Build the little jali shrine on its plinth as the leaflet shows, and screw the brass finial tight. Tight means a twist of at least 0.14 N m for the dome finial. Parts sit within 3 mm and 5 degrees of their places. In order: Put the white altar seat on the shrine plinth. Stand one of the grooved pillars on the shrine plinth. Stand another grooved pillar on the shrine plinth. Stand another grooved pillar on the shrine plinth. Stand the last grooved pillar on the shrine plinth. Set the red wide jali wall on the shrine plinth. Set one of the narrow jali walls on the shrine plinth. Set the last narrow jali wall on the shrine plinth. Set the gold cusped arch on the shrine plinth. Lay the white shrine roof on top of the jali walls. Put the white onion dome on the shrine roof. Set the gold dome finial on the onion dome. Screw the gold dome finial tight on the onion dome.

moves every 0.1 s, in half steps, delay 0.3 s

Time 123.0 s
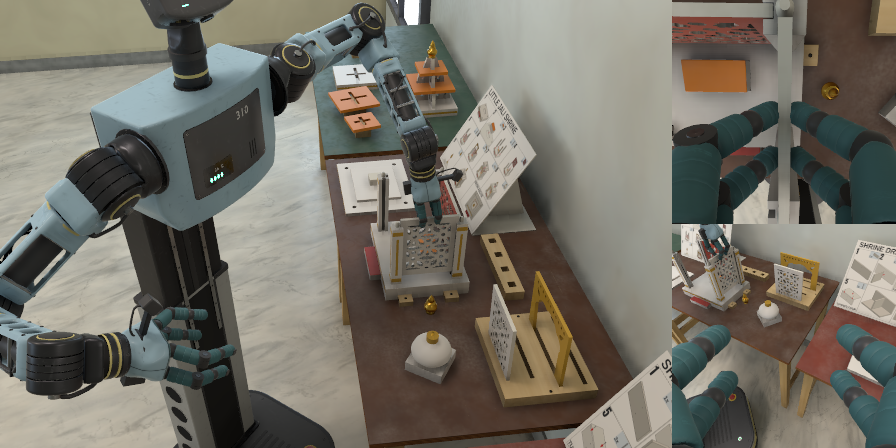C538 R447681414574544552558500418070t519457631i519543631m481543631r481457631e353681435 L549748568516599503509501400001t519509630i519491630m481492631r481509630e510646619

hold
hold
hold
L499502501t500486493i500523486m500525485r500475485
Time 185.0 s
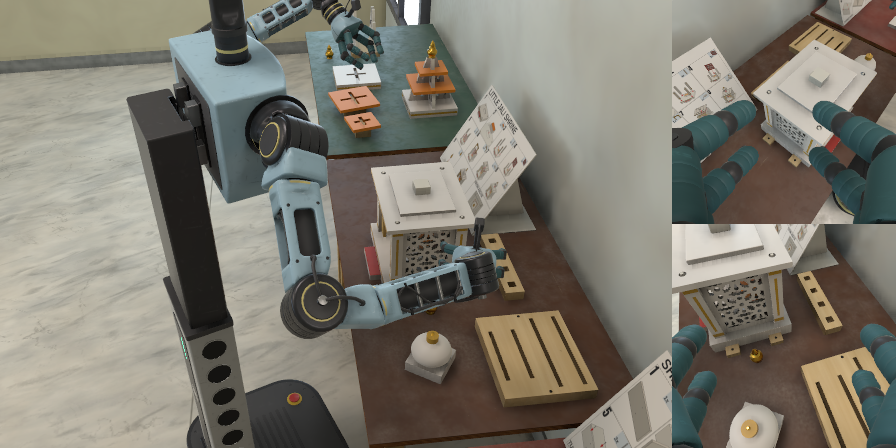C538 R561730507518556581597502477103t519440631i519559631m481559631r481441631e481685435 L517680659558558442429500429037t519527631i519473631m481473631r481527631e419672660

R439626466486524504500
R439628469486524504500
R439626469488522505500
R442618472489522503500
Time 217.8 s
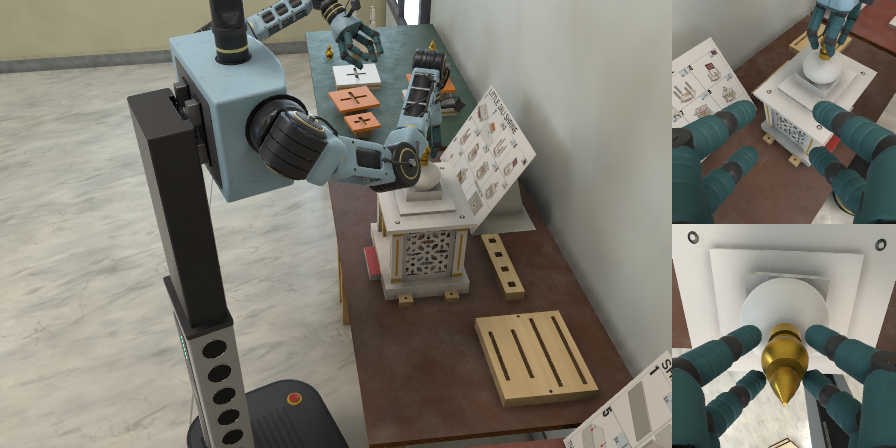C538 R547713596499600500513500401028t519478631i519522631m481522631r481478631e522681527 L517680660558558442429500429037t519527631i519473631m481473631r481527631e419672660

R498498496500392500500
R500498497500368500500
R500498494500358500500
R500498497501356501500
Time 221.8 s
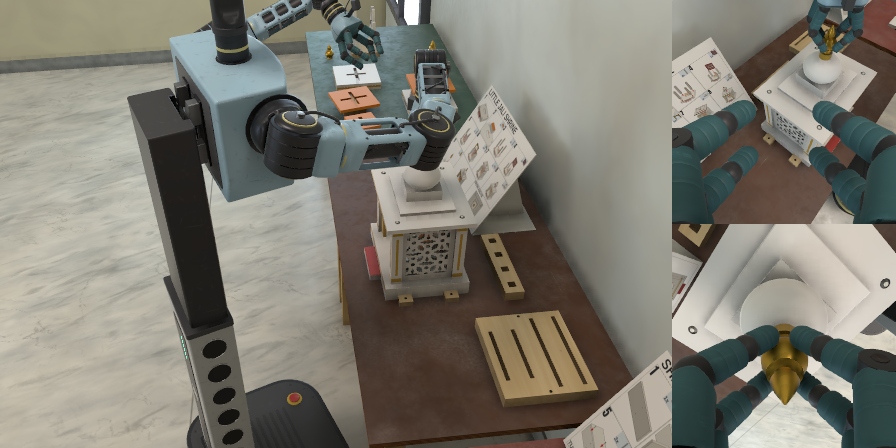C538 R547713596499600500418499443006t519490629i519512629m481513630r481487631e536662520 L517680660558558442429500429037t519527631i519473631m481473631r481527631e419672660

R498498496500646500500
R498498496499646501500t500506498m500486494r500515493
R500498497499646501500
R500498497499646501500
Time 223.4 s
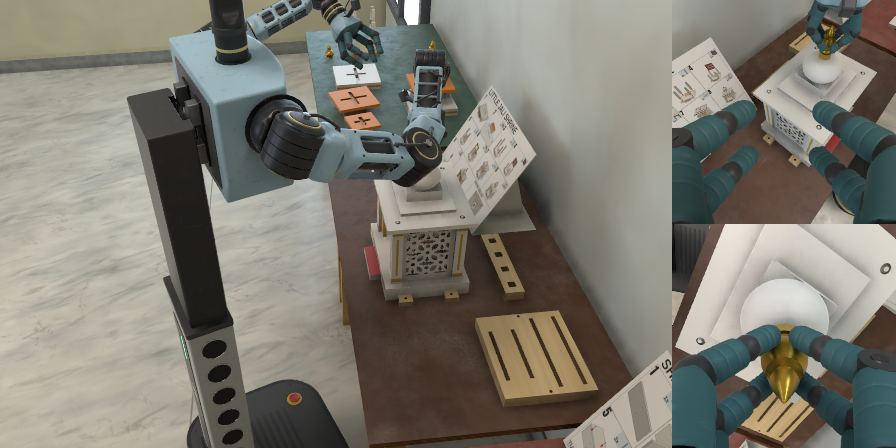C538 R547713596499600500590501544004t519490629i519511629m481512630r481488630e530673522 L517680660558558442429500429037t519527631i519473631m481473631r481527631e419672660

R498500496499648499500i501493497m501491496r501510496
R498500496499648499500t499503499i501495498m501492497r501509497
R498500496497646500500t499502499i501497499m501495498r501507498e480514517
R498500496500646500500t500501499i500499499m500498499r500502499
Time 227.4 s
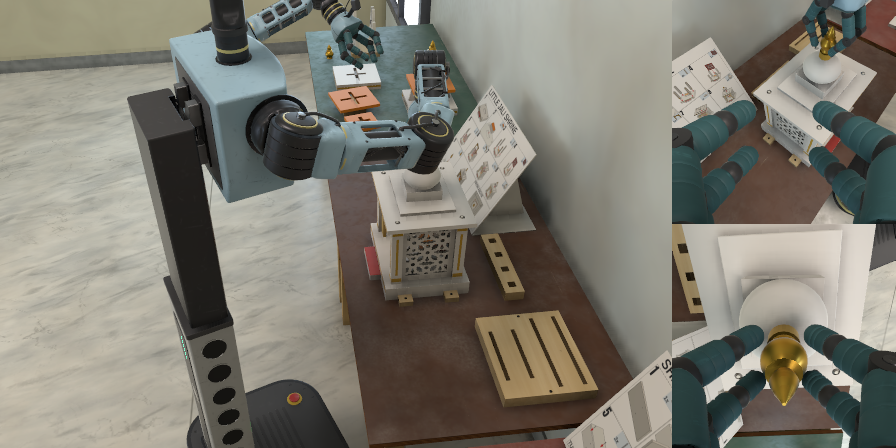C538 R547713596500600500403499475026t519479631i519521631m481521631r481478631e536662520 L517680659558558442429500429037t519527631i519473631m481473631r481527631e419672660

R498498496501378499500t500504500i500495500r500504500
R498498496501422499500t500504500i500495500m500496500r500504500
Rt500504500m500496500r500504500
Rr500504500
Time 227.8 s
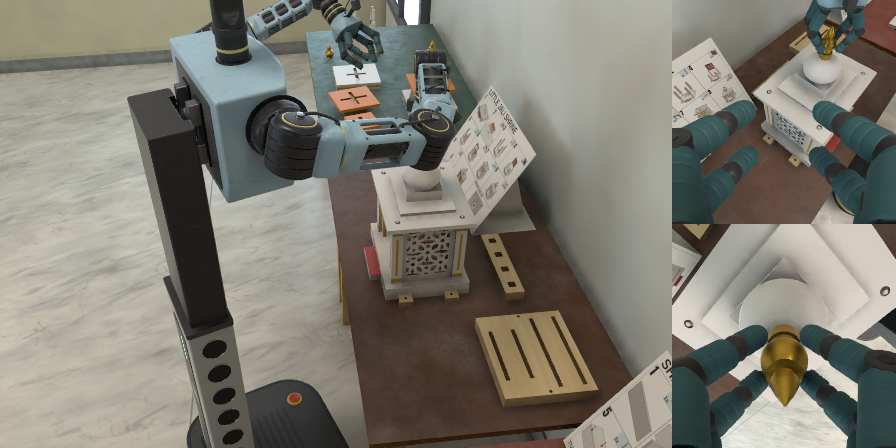C538 R547713596499600500451499413018t519483631i519517631m481518631r481482631e536661520 L517680659558558442429500429037t519527631i519473631m481473631r481527631e419672660

Rt500501499i500496498m500497499r500504499
Rt500506497i500488494m500489495r500512495
R498500496500508500500t500511495i500480491m500482492r500519491
R498498496500546500500t500511495i500481491m500481491r500520490
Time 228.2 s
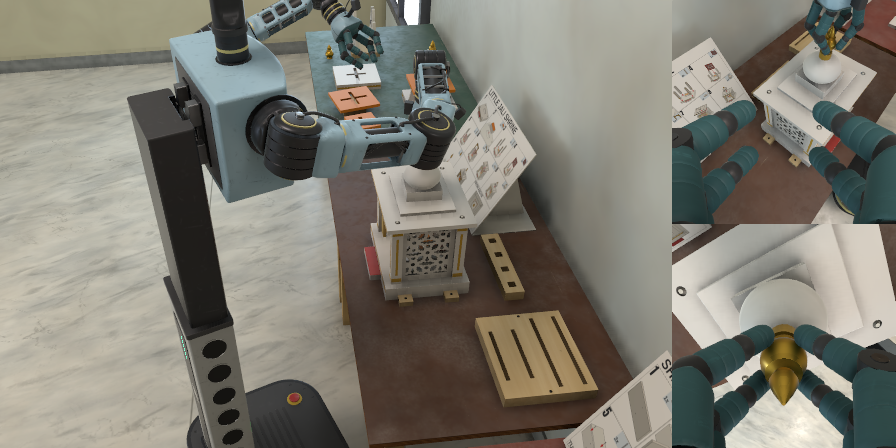C538 R547713596500600500465500406012t519486631i519514631m481515631r481484631e537660520 L517680659558558442429500429037t519527631i519473631m481473631r481527631e419672660

R498498496500590500500t500511495i500481491m500481491r500520490e497502503
R500498497500624500500t499510496i500483492m500483492
R500498497500640500500t499510496i500482491m500482491r500521490
R500498497500644500500t499511496i500481491m500481491r500521490
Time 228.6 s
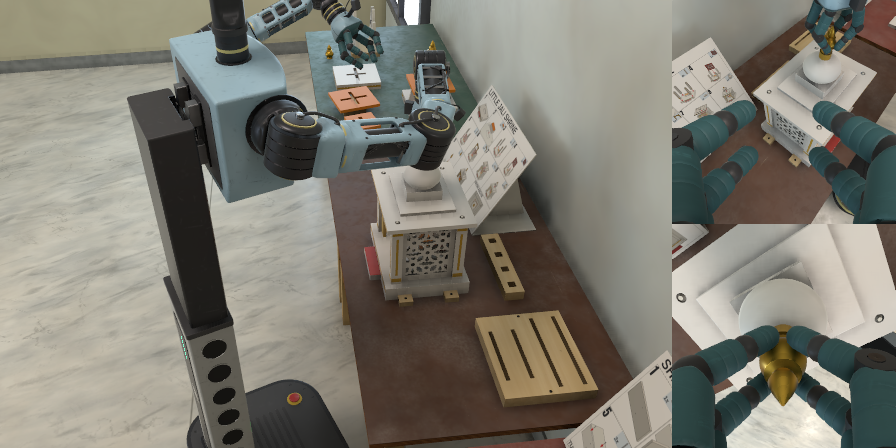C538 R547713596499600500447500415003t519490629i519509629m481511629r481487629e536661519 L517680659558558442429500429037t519527631i519473631m481473631r481527631e419672660

R498498496500646500500
R498498496499646501500t499510496i500482491m500482491r500519491
R500498497499648501500t499508496i500484492m500484492r500517492e495506506
R500500497499648501500t499507497i500486494m500486494r500515494
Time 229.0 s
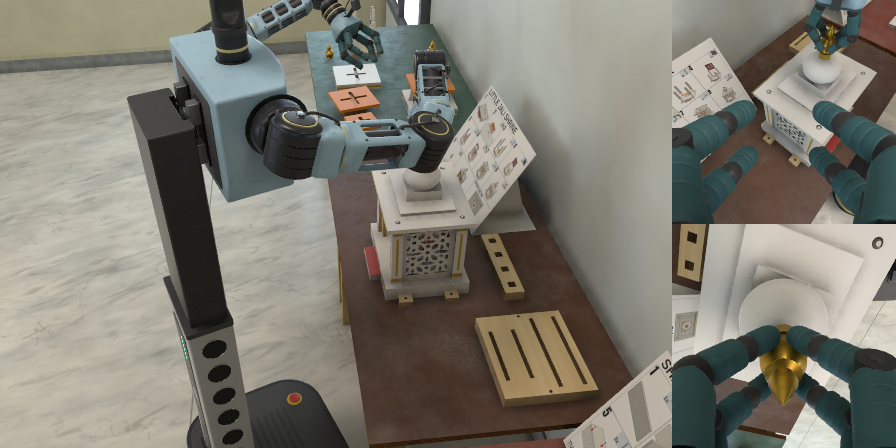C538 R547713596500600500402500478003t519490629i519509629m481511629r481488629e536663520 L517680659558558442429500429037t519527631i519473631m481473631r481527631e419672660

R498500496499648499500t499505498i500488495m500488495r500513495
R498500496499646499500i500489495m500489495r500512495
R498500496500646500500t499504498i500489495m500490495r500511495
R500500497500646500500t499504499i500490496m500491496r500510496
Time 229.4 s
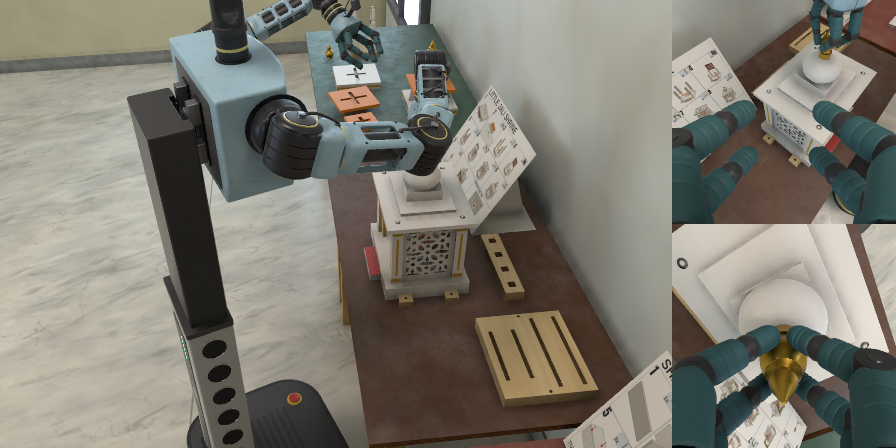C538 R547713596499600500418499557004t519490629i519510630m481511630r481488630e535664520 L517680659558558442429500429037t519527631i519473631m481473631r481527631e419672660

R500500494500648500500t499503499i500491496
R500500494500648500500r500509496
R500500494500648500500i500492497m500492497
R500500497500648500500e489514509
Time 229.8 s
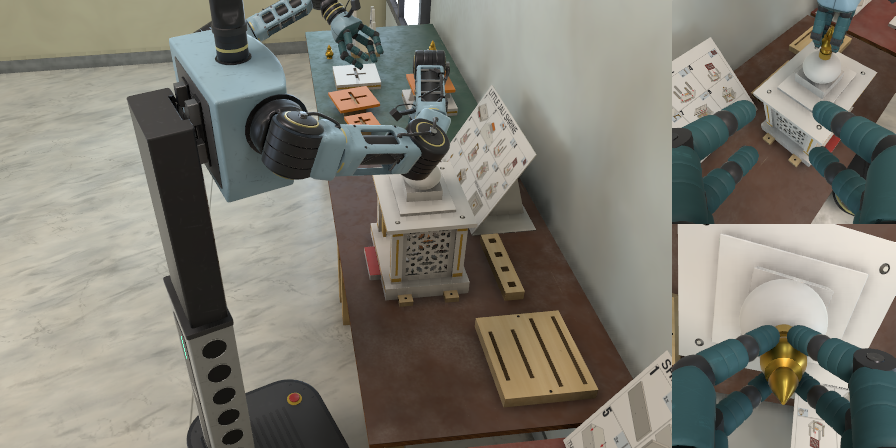C538 R547713596500600500476500597004t519489629i519510630m481512630r481488630e534667520 L517680660558558442429500429037t519527631i519473631m481473631r481527631e419672660

R500500497500646500500
R498500496500646500500r500508497
R500500494500646500500i500493497
R500500494500648500500
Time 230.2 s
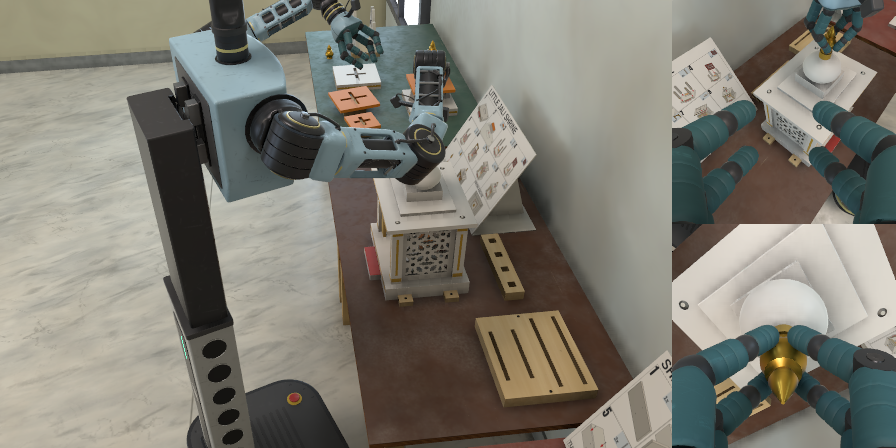C538 R547713596499600500556500583005t519489630i519510630m481512630r481488630e532670521 L517680660558558442429500429037t519527631i519473631m481473631r481527631e419672660

R498500496500648500500
R498500496500648500500
R498500496497648500500e482514514
R498500496497646500500
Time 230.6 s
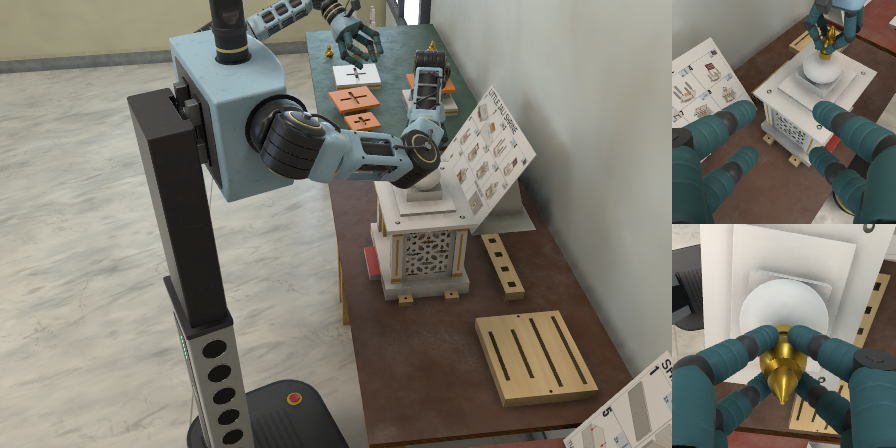C538 R547713596499600500600501505005t519489630i519510630m481512630r481487630e529674523 L517680660558558442429500429037t519527631i519473631m481473631r481527631e419672660

R498500496499646499500t500502499i500495498m500495498r500507497
R498500496499646499500t500501499i500498499m500498499r500502499
R498500496500640500500t500499500i500501500m500501500r500499500
R497500497500602500500t500497500i500503500m500503500r500497500
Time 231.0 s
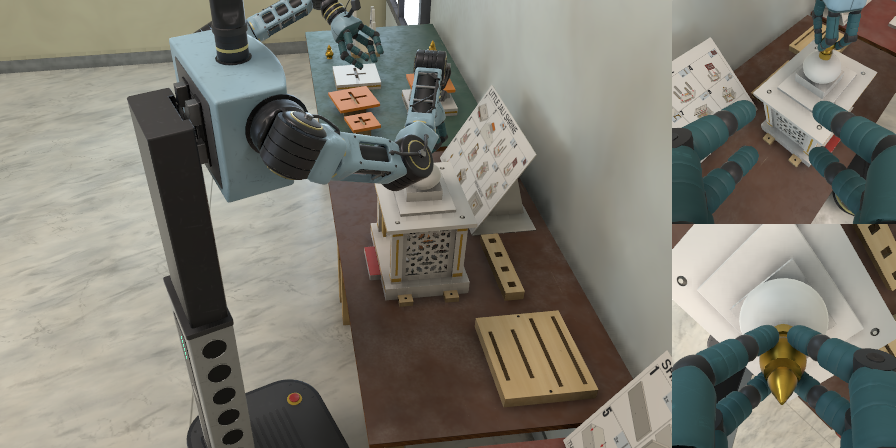C538 R548713596499600500571501430005t519489630i519510630m481512630r481487630e526677524 L517680660558558442429500429037t519527631i519473631m481473631r481527631e419672660

Rt500495500i500505500m500505500r500495500
Rt499492501i500510501m500508501r500492501
Rt499491501i500511501m500510501r500492500
R498498496500502500500t499495501i500511501m500506501r500495500
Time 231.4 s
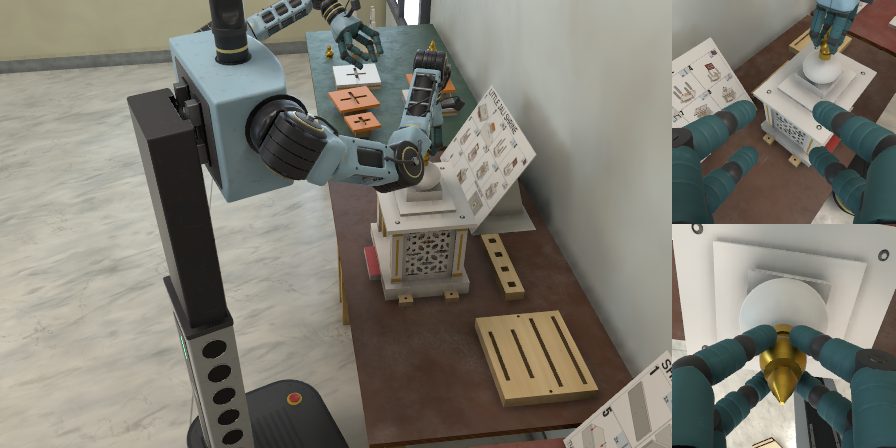C538 R547713596499600500516500401010t519486629i519512630m481514630r481485630e523680526 L517680659558558442429500429037t519527631i519473631m481473631r481527631e419672660

R498498496t500498501i500504501m500502501r500499501
Ri500500501
R500498497500476500500i500498500r500501500
R500498497500430500500r500501500e517482493
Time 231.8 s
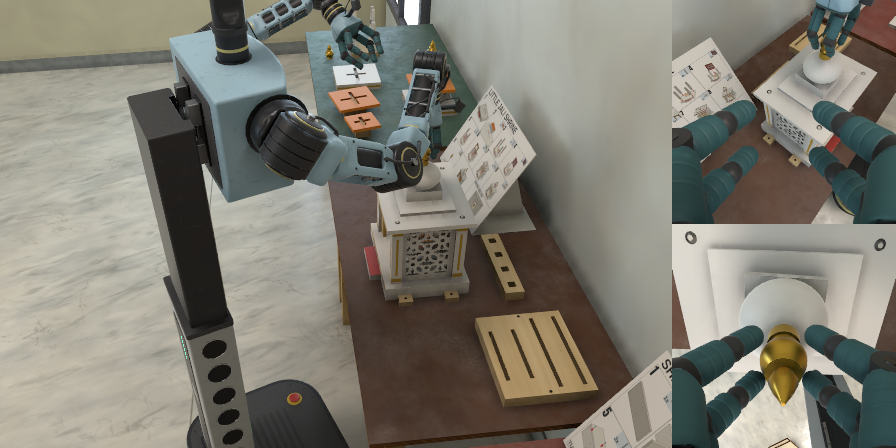C538 R547713596499600500513500401028t518479631i519523631m481522631r481478631e522680526 L517680659558558442429500429037t519527631i519473631m481473631r481527631e419672660

R500498497501390499500
R498500496501366499500
R498500496501358501500
R498500496501354501500
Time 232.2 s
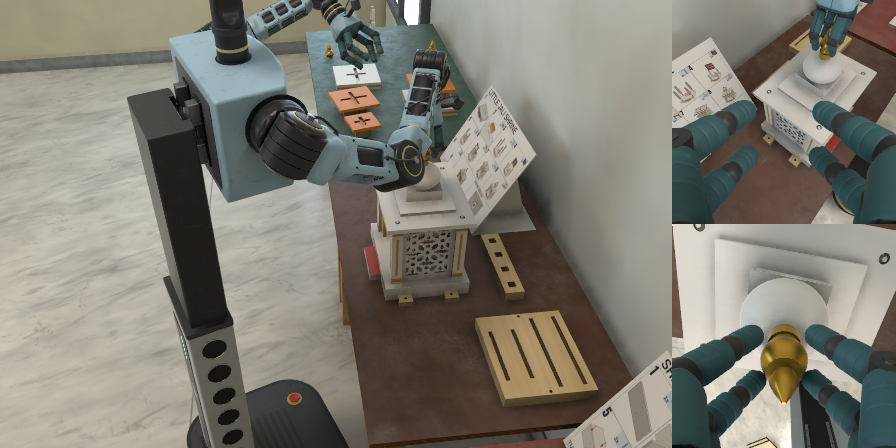C538 R547713596499600500542500409026t519479631i519522631m481521631r481479631e524679525 L517680660558558442429500429037t519527631i519473631m481473631r481527631e419672660

R498498496501354501500
R498498496501354501500
R498498496501354501500e519474493
R498498496501354501500
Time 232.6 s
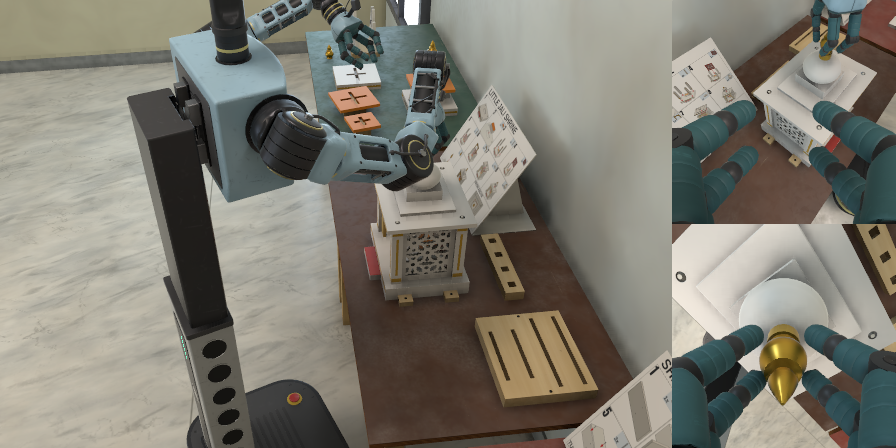C538 R547713596500600500595500468026t519479631i519521631m481521631r481479631e528676524 L517680659558557442429500429037t519527631i519473631m481473631r481527631e419672660

R500498497503354500500
R500498497503354500500
R498498496500352500500
R498500496500352500500
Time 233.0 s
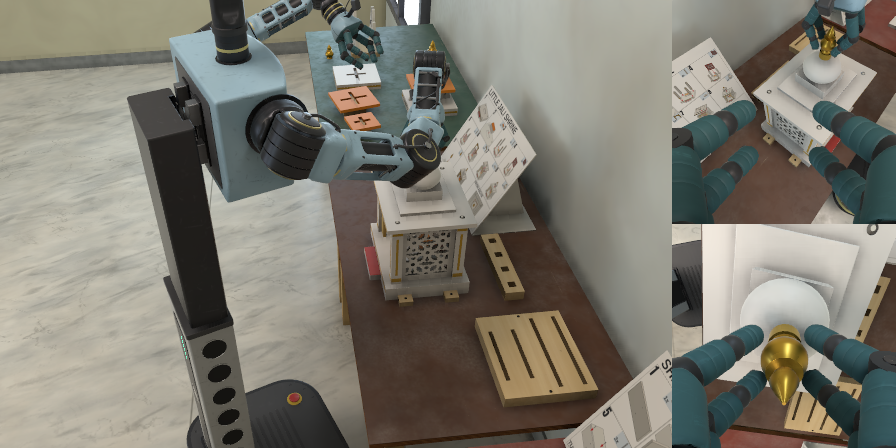C538 R547713596499600500592501538026t519479631i519521631m481521631r481479631e530673522 L517680660558557442429500429037t519527631i519473631m481473631r481527631e419672660

R498498496500352500500
R498498496501354501500e513474498
R500498497501354501500
R500500497501354501500
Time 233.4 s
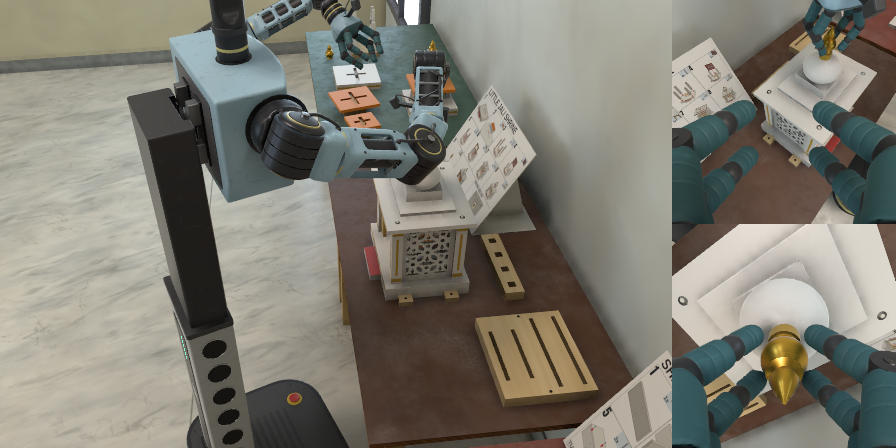C538 R547713596500600500524500597026t519479631i519521631m481521631r481479631e533669521 L517680659558557442429500429037t519527631i519473631m481473631r481527631e419672660

R501498496500354500500
R498498496501354499500
R498498496501352499500
R497498497503352500500
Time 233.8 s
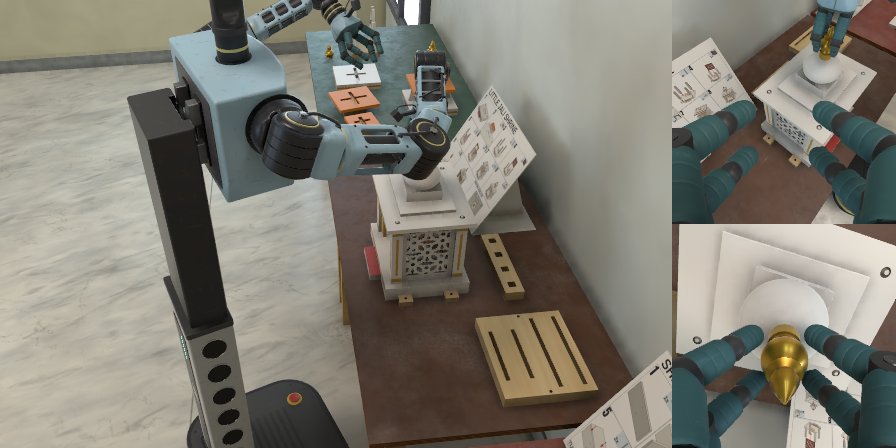C538 R547713596499600500445500584026t519479631i519521631m481521631r481479631e534666520 L517680659558558442429500429037t519527631i519473631m481473631r481527631e419672660

R498498496500352500500
R498498496500354500500
R498500496500354500500
R498500496501354501500e504484501
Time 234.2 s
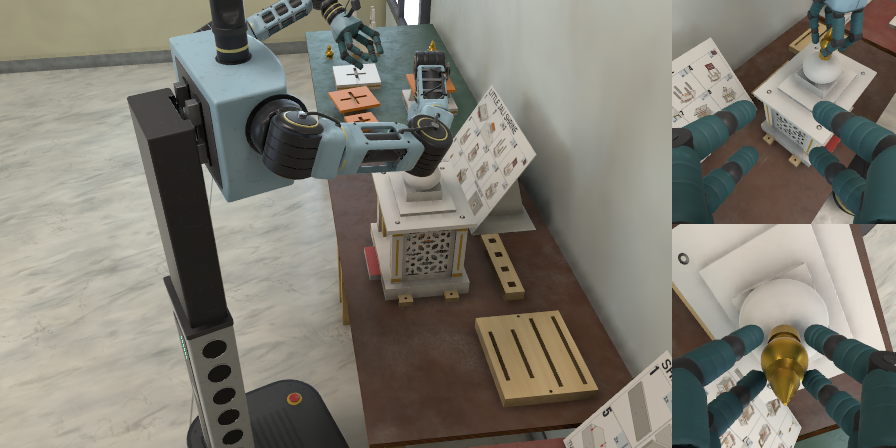C538 R547713596499600500401499516026t519479631i519521631m481521631r481479631e535664520 L517680659558558442429500429037t519527631i519473631m481473631r481527631e419672660

R500498497503354500500t500505500i500495500m500495500r500505500
R498498496503352500500
R498498496501378499500t500505500i500495500m500495500r500505500
R498498496501422499500t500505500i500495500m500495500r500505500
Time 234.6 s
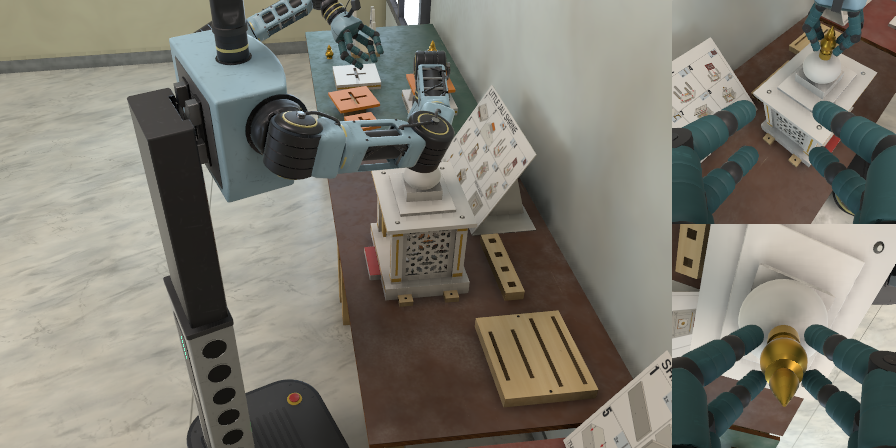C538 R547713596499600500416499447026t519479631i519521631m481521631r481479631e536662520 L517680660558558442429500429037t519527631i519473631m481473631r481527631e419672660

Rt500504500i500495500m500495500r500505500
R498500496500486500500t500502499i500496499m500495498r500505498
Rt500507496i500489495m500488494r500513494
Rt500510495i500485493m500484492r500517492
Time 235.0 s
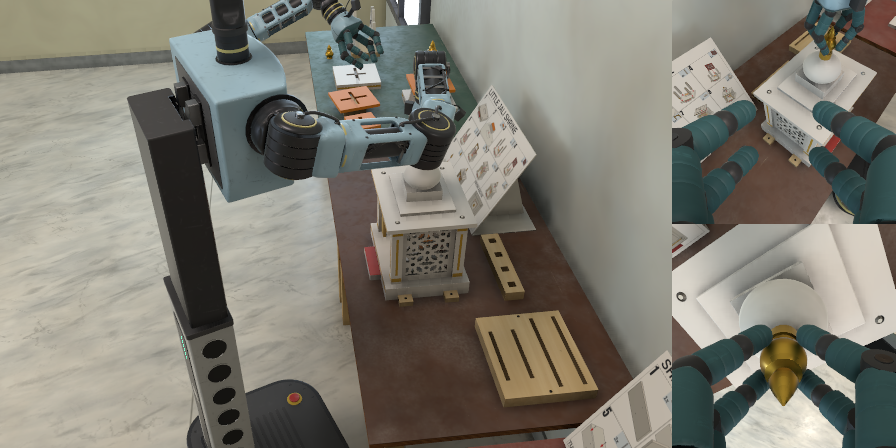C538 R547713596500600500464500407013t519486631i519515631m481515631r481484632e537660519 L517680660558558442429500429037t519527631i519473631m481473631r481527631e419672660

Rt500508496i500488494m500487494r500514494
R498498496500508500500t500509496i500486493m500484493r500517492
R498496496500546500500t499509496i500485493m500484492r500517492
R498496496500590500500t499510496i500484493m500482492r500519491e499498504
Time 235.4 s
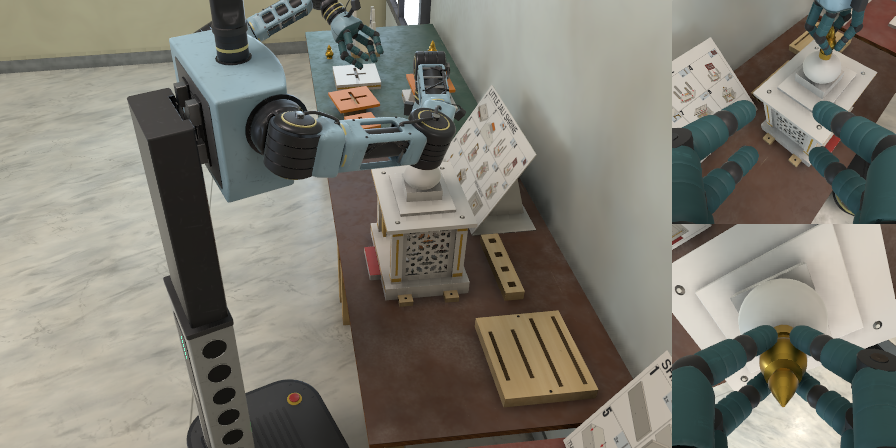C538 R547714596499600500466500406006t519489629i519511629m481512630r481487630e537660519 L517680660558558442429500429037t519527631i519473631m481473631r481527631e419672660

R500496497500622500500
R500496497500638500500t499512495i500482491m500480490r500522489
R498498496500644500500t499513494i500479489m500477488r500524487
R498498496500646500500t499514493i500478487m500476486r500525486
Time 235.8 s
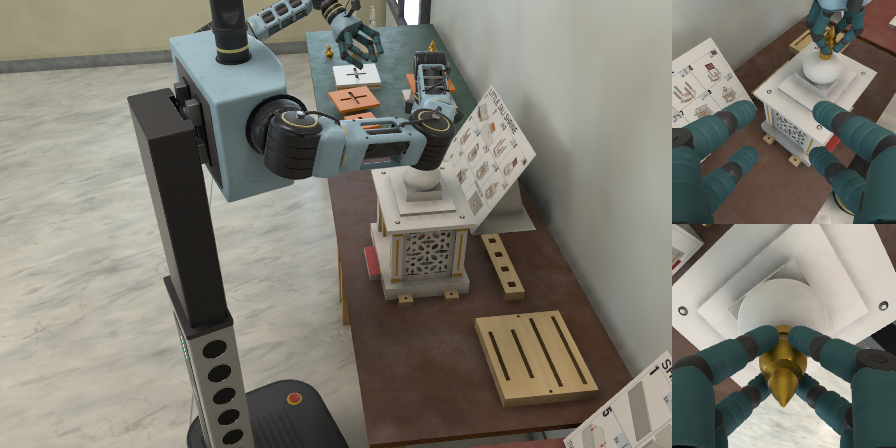C538 R547714596499600500433499426005t519490629i519511629m481511630r481488630e537661519 L517680660558558442429500429037t519527631i519473631m481473631r481527631e419672660

R498498496500646500500t499513494i500478488m500476487r500524487
R498498496499644501500i500479489m500478488r500523488
R498498496497644500500t499512495i500480490m500478489
R498498496499644501500i500481490m500479489r500522489
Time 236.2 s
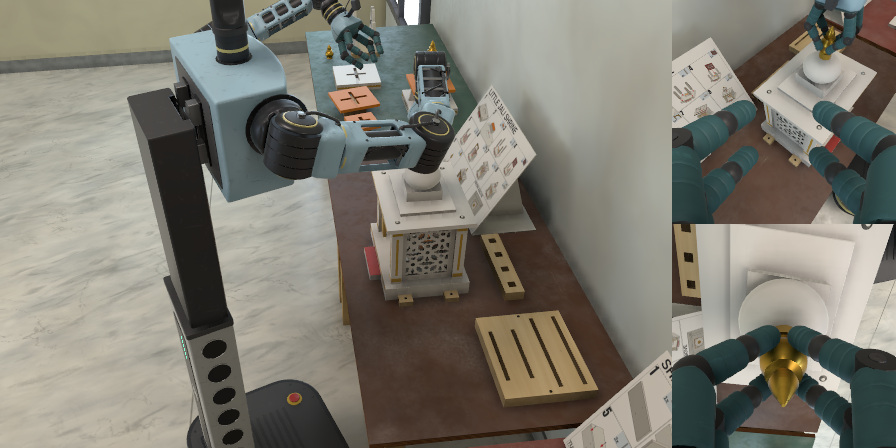C538 R547714596499600500400499497004t519490629i519510629m481511629r481489630e536663519 L517680659558558442429500429037t519527631i519473631m481473631r481527631e419672660

R498498496499646499500t499511495r500521489e493510507
R498498496500646500500i500482491m500480490r500520490
R498498496500646500500t499510496m500481491
R498498496500646500500i500483492r500519491
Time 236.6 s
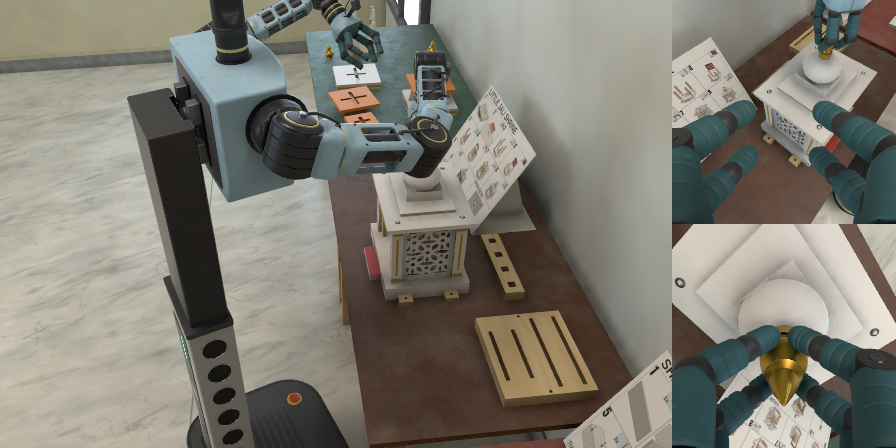C538 R547714596499600500429499571004t519490629i519510629m481511630r481489630e535666520 L517680660558558442429500429037t519527631i519473631m481473631r481527631e419672660

R498498496499644501500t499509496i500484492m500482491r500518491
R498498496499644501500t499509496
R498498496500644500500i500485493m500483492r500517492
R498498496500646500500t499508497e491512510
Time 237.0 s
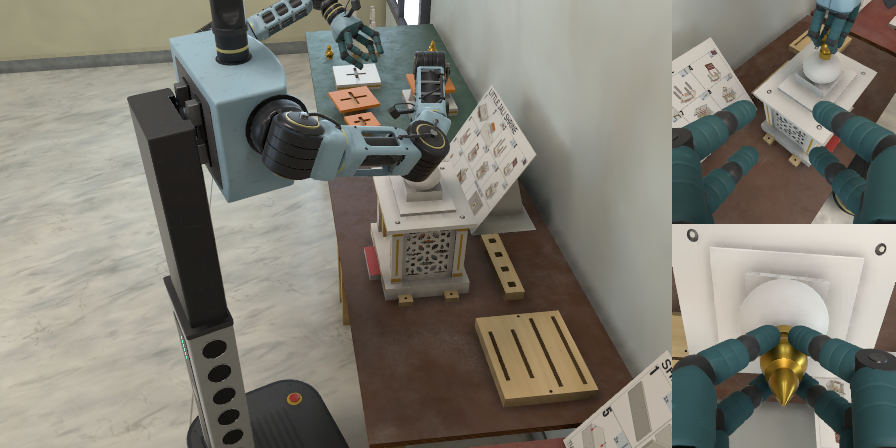C538 R547714596499600500504500600004t519490629i519511629m481511630r481489630e533668521 L517680659558558442429500429037t519527631i519473631m481473631r481527631e419672660

R498498496499646499500
R498498496500646500500
R498498496500646500500i500486494m500484493r500516493
R498498496500646500500
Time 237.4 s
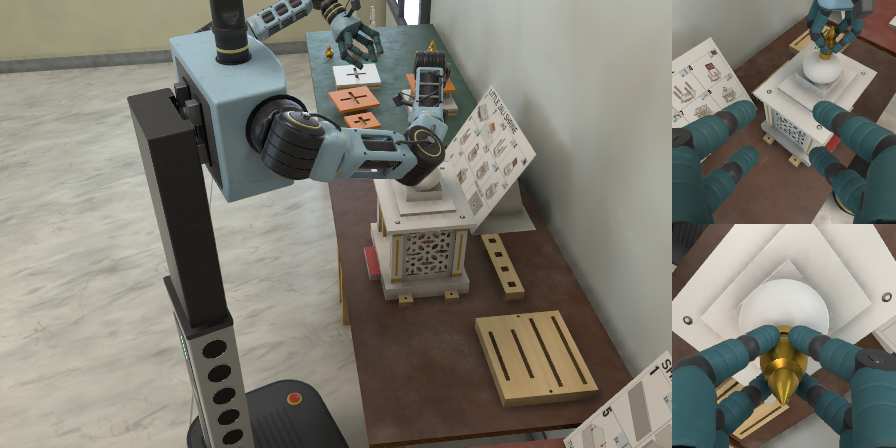C538 R547714596499600500575501566005t519490630i519511629m481511630r481488630e532671521 L517680660558558442429500429037t519527631i519473631m481473631r481527631e419672660

R498498496499646499500t499507497i501489495m501487494r501513494
R498500496499638499500t499508497i501489495m501485493r501513494
R498500496499602499500m500485493
R498500496500560500500t500505498i500494496m500484493r500511495
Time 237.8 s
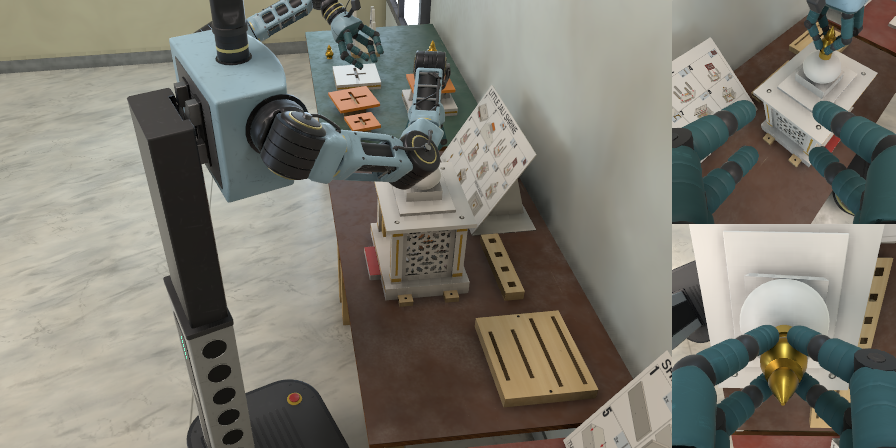C538 R547713596499600500600501491003t519488630i519508629m481512630r481491629e529675523 L517680659558558442429500429037t519527631i519473631m481473631r481527631e419672660

Rt500505498i500495497m500486494r500509496
Rt500505498i500497499m500487495r500506498
hold
Rt500506497i500497499
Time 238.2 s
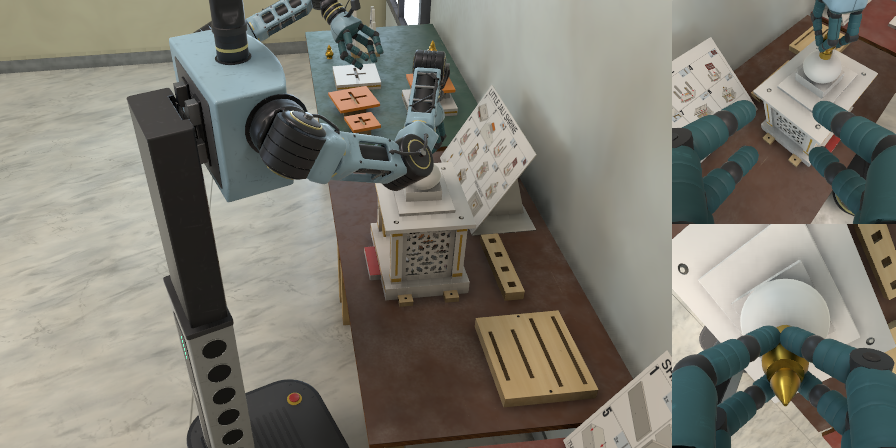C538 R547713596499600500587501451000t519490630i519505627m481514631r481492629e527677524 L517680660558558442429500429037t519527631i519473631m481473631r481527631e419672660

Rt500503499i500499500m500494498r500503499
Rt500501500i500500499m500501500r500500499
Rt500498500i500502500m500502500r500498500
Rt500496500i500505500m500504500r500496500
Rt499491500i500512502m500508500r500490501
Rt499489501i500517503m500509500r500486502
Ri500521505m500505500r500483503
Rt500496501i500523505r500482503
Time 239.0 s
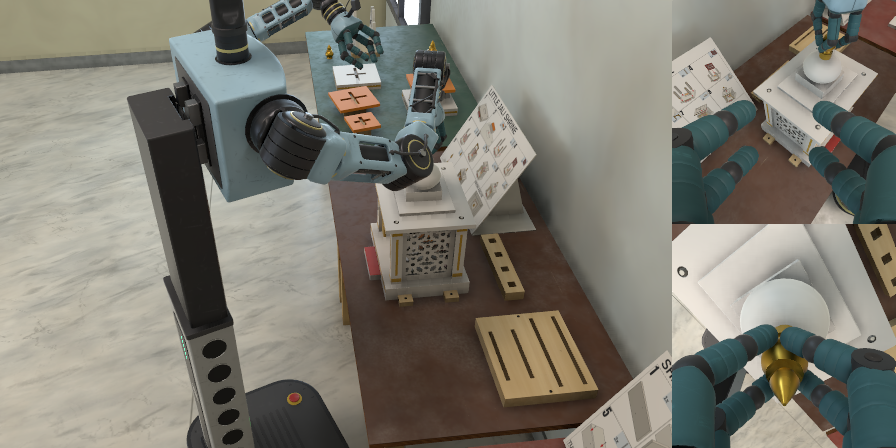C538 R547713596499600500587501450003t519487630i519506627m481516631r481491628e527677524 L517680660558558442429500429037t519527631i519473631m481473631r481527631e419672660

Ri500516503m500499500r500490501
Ri500502501r500499500
Rt500501500i500496500r500504500
Ri500494500
